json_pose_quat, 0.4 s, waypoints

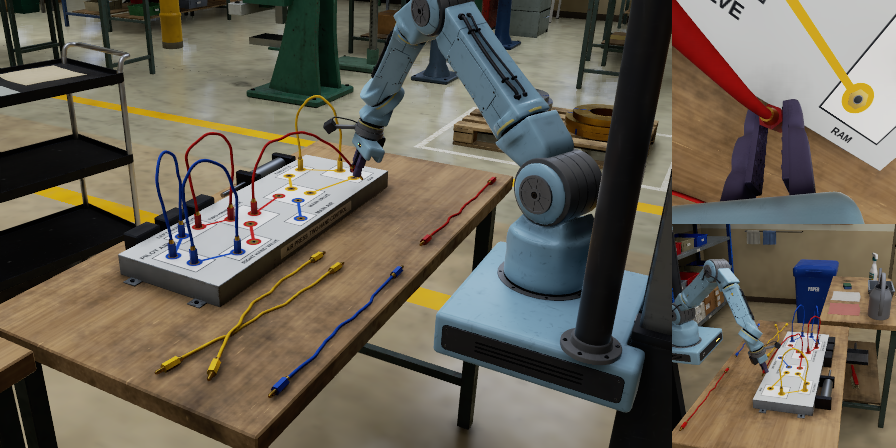R 587 -247 97, 27 14 -95, 73 -67 11, 12. Base. Camera -180 1164 685, 46 -79 -42, -86 -50 1
{"arm": {"position": [0.587, -0.247, 0.097], "rotation": [0.008, -0.902, -0.403, -0.154], "gripper": 0.012}, "base": [0.000, 0.000, 0.000]}

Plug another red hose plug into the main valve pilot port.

{"arm": {"position": [0.661, -0.179, 0.133], "rotation": [0.101, -0.873, -0.372, -0.297], "gripper": 0.000}}
